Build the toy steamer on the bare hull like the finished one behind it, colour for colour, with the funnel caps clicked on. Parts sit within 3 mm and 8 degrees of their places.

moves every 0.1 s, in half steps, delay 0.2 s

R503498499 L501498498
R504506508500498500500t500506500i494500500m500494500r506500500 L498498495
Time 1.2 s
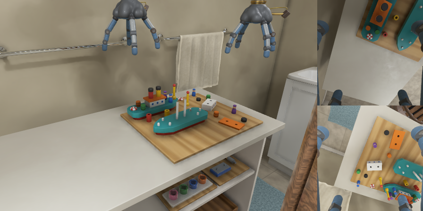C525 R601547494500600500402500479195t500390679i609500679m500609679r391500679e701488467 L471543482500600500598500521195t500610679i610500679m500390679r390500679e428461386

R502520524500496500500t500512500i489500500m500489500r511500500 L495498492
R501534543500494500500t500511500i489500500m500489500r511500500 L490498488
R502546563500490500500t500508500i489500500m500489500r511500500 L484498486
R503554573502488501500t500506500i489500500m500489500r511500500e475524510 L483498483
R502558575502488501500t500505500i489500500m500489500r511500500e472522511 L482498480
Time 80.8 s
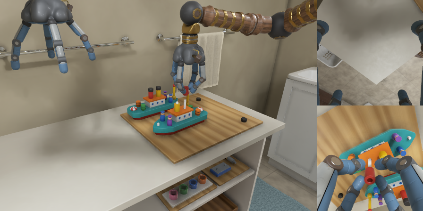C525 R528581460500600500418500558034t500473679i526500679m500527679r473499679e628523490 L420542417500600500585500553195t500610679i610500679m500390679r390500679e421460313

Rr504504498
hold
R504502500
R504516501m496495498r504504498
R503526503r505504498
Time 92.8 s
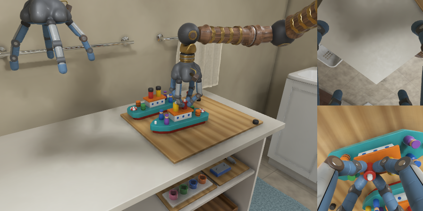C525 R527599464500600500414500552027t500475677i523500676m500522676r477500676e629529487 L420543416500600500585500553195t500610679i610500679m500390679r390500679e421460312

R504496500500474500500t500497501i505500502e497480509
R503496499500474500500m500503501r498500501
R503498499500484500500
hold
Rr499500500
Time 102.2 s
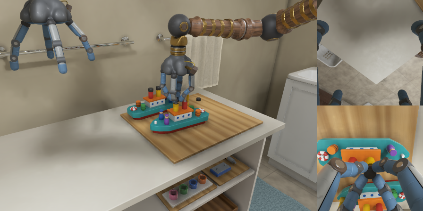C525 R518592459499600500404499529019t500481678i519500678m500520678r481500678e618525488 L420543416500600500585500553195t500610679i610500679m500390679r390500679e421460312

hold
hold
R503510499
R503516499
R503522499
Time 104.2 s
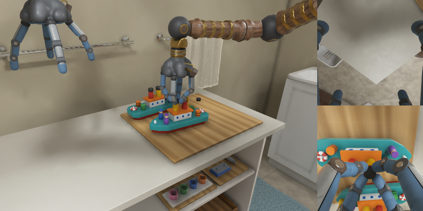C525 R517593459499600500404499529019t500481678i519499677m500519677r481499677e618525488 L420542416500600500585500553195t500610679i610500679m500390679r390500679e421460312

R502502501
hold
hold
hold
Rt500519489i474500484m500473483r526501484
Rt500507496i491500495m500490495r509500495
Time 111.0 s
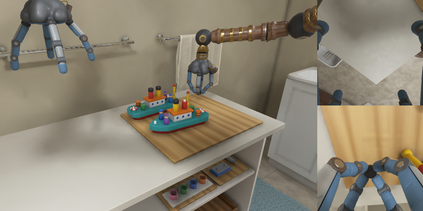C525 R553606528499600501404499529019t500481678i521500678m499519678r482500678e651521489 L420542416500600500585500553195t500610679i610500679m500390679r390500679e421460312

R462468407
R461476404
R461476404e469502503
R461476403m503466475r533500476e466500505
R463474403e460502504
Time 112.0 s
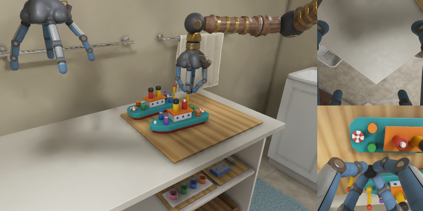C525 R533590478499600501404499529019t500481678i521500678m500519678r482500678e636522490 L420543416500600500585500553195t500610679i610500679m500390679r390500679e421460312

R484488451
R494492476
hold
hold
hold
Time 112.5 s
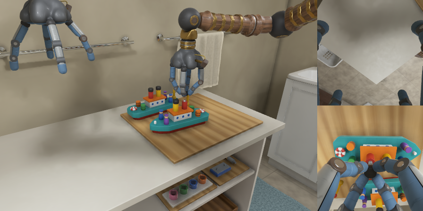C525 R527586464499600501404499529019t500481678i521500678m500519678r482500678e628522490 L420543416500600500585500553195t500610679i610500679m500390679r390500679e421460312

R503500499
hold
hold
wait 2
R504514500
R504528500
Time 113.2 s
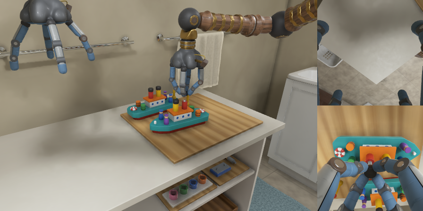C525 R527586464499600500404499529019t500481678i521500678m500519678r482500678e629522490 L420543416500600500585500553195t500610679i610500679m500390679r390500679e421460312

R504528500
R503520499
R503514499
R503512499
R503508499
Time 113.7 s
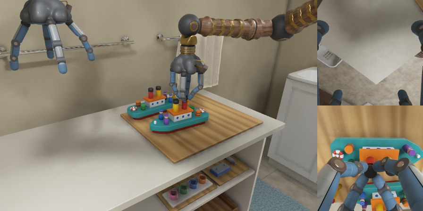C525 R527592464499600500404499529019t500481678i521500678m500519678r482500678e629526489 L420543416500600500585500553195t500610679i610500679m500390679r390500679e421460312

hold
hold
hold
R503510499
R503518499
R503524499
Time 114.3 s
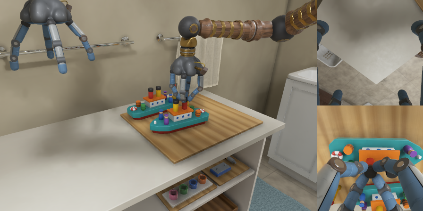C525 R527593464499600500404499529019t500481678i521500678m500519678r482500678e629526488 L420543416500600500585500553195t500610679i610500679m500390679r390500679e421460312

R503530499t500523485m500466476r533500476
hold
hold
R503518499
R503508499
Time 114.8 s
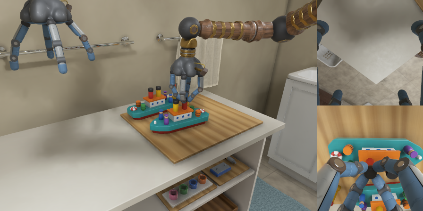C525 R527594464499600500404499529018t500481677i520500677m499519677r482500677e629527488 L420542416500600500585500553195t500610679i610500679m500390679r390500679e421460313

R503500499e497494503
R503492499
R503492499
hold
hold
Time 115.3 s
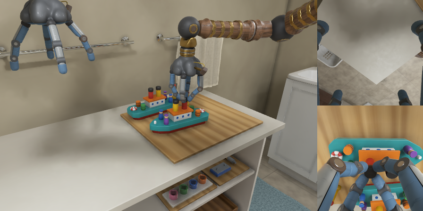C525 R527593465499600500404499529019t500480677i521500677m499519678r482500677e629526489 L420543416500600500585500553195t500610679i610500679m500390679r390500679e421460312

hold
hold
R504500500
R503502499
R503500499
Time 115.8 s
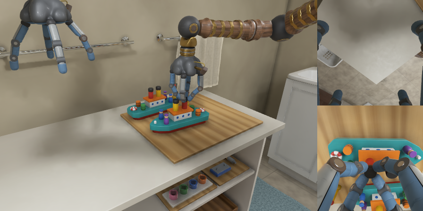C525 R527593464499600500404499529019t500481677i521500677m499519678r482500677e629525489 L420542416500600500585500553195t500610679i610500679m500390679r390500679e421460312

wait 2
Rt500512493i482500490m500481489r518500489
Rt500499500i499500500m500499500r501500500
Ri501500500m500501500r499500500
Rt500499500i501500500m500501500r499500500
Rt500499499i501500499m500501499r499500499
Rt500498499i502500499m500502499r498500499
Rt500493500i507500500m500508500r492500500
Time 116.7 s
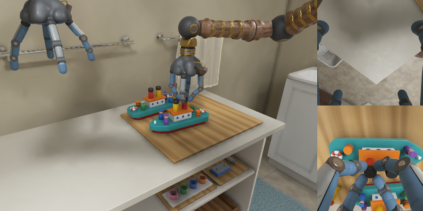C525 R527593464499600500404499529025t500477678i523500678m499522678r479500678e629526489 L420543416500600500585500553195t500610679i610500679m500390679r390500679e421460312

Rt500493501i508500501m501508500r492500501
Ri505500501m501506501
Ri501500501r497500501
R503492499t500500501
R503480499
R503470499r499500500
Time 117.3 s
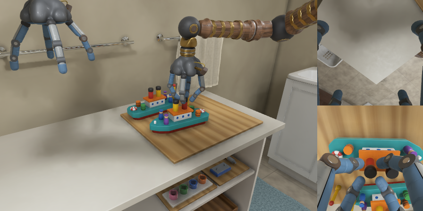C525 R527593464499600500404499529039t500470678i530500679m500529679r471500679e629525489 L420543416500600500585500553195t500610679i610500679m500390679r390500679e421460312

R502470501
R502478501
hold
hold
hold
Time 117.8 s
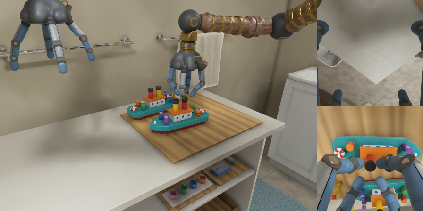C525 R527587464499600500404499529039t500471679i529500679m500529679r470500679e629523490 L420543416500600500585500553195t500610679i610500679m500390679r390500679e421460312

R508496520t500505500i495500500m500495500r505500500
R512494543500502500500i490500500m500490500r510500500
R517500570t500506500i495500500m500495500r507500500e523486506
R521510589500504500500t500506500i495500500m500494500r506500500e528486506
R524514598500506500500t500501499i498500499m500498499r502500499e528488504
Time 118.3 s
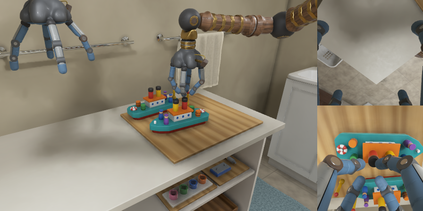C525 R528587471499600500404499530029t500475679i524500679m500524679r476500679e632521490 L420543416500600500585500553195t500610679i610500679m500390679r390500679e421460312

R524514598500506500500t500507496i488500495m500488495r511500495
R523514600502506501500t500502500i498500500m500498500r502500500
R522516597t500506498i492500496m500492496r508500496
R523522594502504501500t500512494i484500490m500484490r516500490
R521526587502506501500t500499501i503500502m500503502r497500502
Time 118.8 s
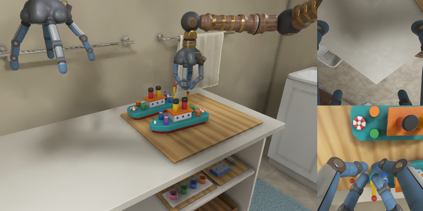C525 R533591498500600500406500534015t500482678i516500677m500516677r484500677e639519491 L420543416500600500585500553195t500610679i610500679m500390679r390500679e421460312

R516530561e496504499
R509530533e492504499
R504520512
hold
hold
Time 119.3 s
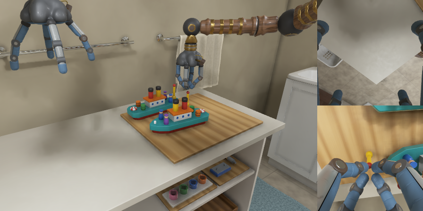C525 R537599515500600500407500536017t500482678i518500679m500518679r482500679e639520491 L420543416500600500585500553195t500610679i610500679m500390679r390500679e421460312

hold
hold
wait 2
R502496501
hold
R503498499
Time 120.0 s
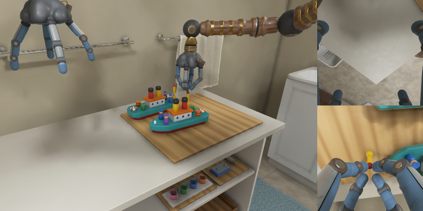C525 R537599515499600500407499536018t500481678i519500679m500519679r481500679e639520490 L420543416500600500585500553195t500610679i610500679m500390679r390500679e421460312

hold
hold
R505516498
R507532498
R505542498
R503540499
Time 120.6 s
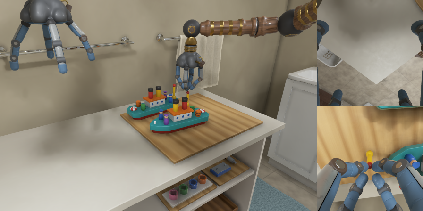C525 R537601515500600500407499536018t500481678i519500679m500519679r481500679e639522490 L420543416500600500585500553195t500610679i610500679m500390679r390500679e421460312

R503532499
R503520499
hold
hold
hold
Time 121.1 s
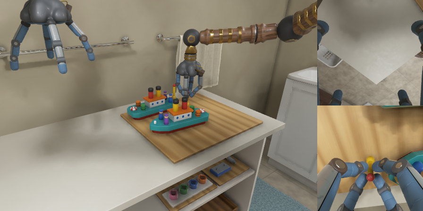C525 R537610515500600500407499536018t500481678i519500679m500519679r481500679e638526488 L420543416500600500585500553195t500610679i610500679m500390679r390500679e421460312

Rt500504500i495500500m500495500r505500500
hold
R503500499t500505500i495500500m500494500r505500500
Rt500504501i494500500m500494500r506500500e492494504
Rt500500499i498500499m500498499r502500499
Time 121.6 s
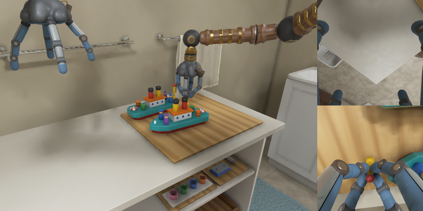C525 R537610515499600500407499536010t500485679i515500679m500515679r485500679e639526488 L420543416500600500585500553195t500610679i610500679m500390679r390500679e421460312

Rt500503498i494500496m500493496r506500496
Rt500506495i490500493m500489493r511500493
Rt500508496i488500493m500488493r512501493
R502488501t500507496
R503470499
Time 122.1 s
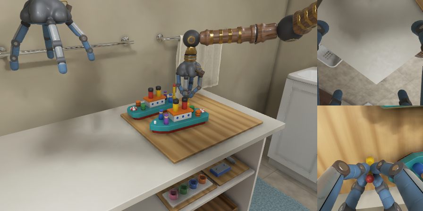C525 R537610515499600500407499536007t500486678i513500678m500513679r487499679e638525489 L420543416500600500585500553195t500610679i610500679m500390679r390500679e421460312

R500446494
R495426485
R482424468e484468513
R467438445e471474510
R455458426e457488506
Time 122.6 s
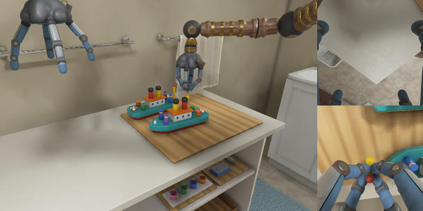C525 R535596511499600501407499537007t500486678i513500678m500513679r487499679e639520491 L420542416500600500585500553195t500610679i610500679m500390679r390500679e421460312

R449476417e451500501
R448486415e445504499
R451488414e444506496
R451490414e441508493
R448490415e437508492
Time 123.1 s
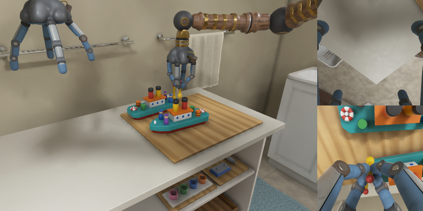C525 R522589490500600501407499537007t500486678i513500678m500513679r487499679e627519491 L420543416500600500585500553195t500610679i610500679m500390679r390500679e421460312

R448490415e435504491
R451490414
R450488416
R450490416
R450496416e428502480
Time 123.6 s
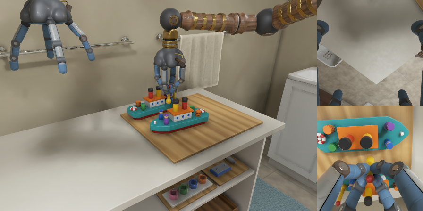C525 R507586466500600501407499537007t500486678i513500678m500513679r487499679e610520488 L420543416500600500585500553195t500610679i610500679m500390679r390500679e421460312

R453506419e432504477
R463518437e446510478
R482530463
R495528485
hold
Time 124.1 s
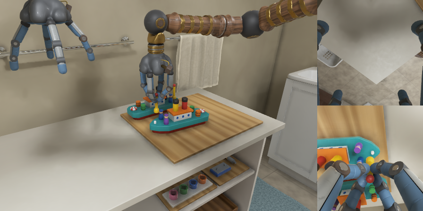C525 R496590448500600501407500537007t500486678i513500678m500513679r487499679e595522483 L419543416500600500585500553195t500610679i610500679m500390679r390500679e421460312

hold
hold
hold
R499516502
R500534504
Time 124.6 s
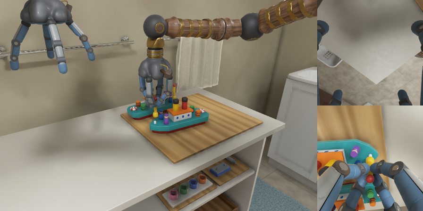C525 R496591448499600500407499537007t500486678i513500678m500513679r487499679e595524482 L420542416500600500585500553195t500610679i610500679m500390679r390500679e421460312

R503532503
R504522500
R503518499
R503518499
R503510499
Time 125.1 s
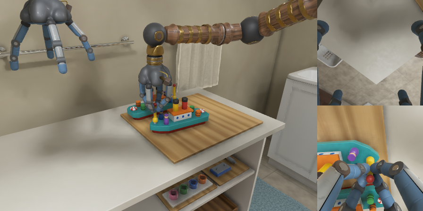C525 R496599448500600500407499536007t500486678i513500678m500513679r487499679e595527481 L420543416500600500585500553195t500610679i610500679m500390679r390500679e421460312

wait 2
Rt500505497i492500496m500492495r508500495
Rt500502499i497500498m500497498r503500498
Rt500499500i501500500m500501500r499500500
Rt500499500i501500500m500501500r499500500
Rt500498500i502500500m500502500r498500500
Rt500498500i502500500m500502500r498500500
Rt500494500i506500500m500507500r493500500
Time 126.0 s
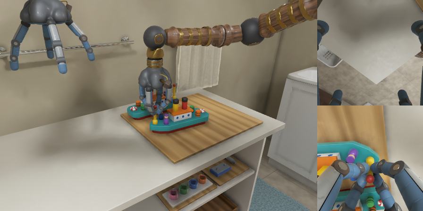C525 R495600448499600500407499536011t500484678i515500679m500515679r485499679e595528480 L420543416500600500585500553195t500610679i610500679m500390679r390500679e421460312

Rt500489500i511500500m500512500r488500500
Rt500488500i513500500m500513500r487500500
hold
Rr495501501
hold
